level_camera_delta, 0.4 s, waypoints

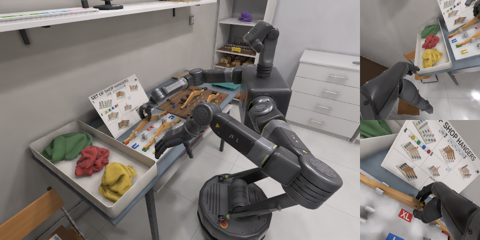R -220 715 1052, 0 100 2, -83 -1 55, 26, tips 15 26 125, 24 67 126, 6 67 125, -10 40 62, -22 40 56. L -18 512 524, 0 100 0, 99 0 -17, 96, tips 15 12 123, 21 -106 124, 4 -106 125, -13 -107 122, -28 -104 102. Base. Camera 806, 0 57 82, 100 0 0

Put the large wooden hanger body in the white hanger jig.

R505452506500499500502t500500500i500500500m500500500r500500502l501500503 L500500500 B500500500
